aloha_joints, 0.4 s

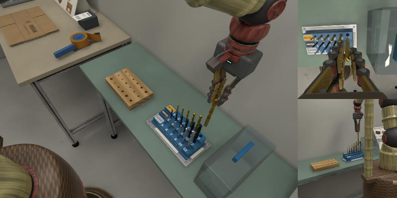R joints 3 18 24 69 0 68 -16, 688 -28 1145, 0 0 -100, 23 -97 0, 11. Torso joints 263. Camera 360 -275 1576, 25 59 -77, 92 -40 -1
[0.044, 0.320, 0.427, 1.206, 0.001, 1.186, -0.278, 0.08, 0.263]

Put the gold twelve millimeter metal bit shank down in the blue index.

[0.045, 0.319, 0.432, 1.212, 0.003, 1.176, -0.279, 0.00, 0.263]
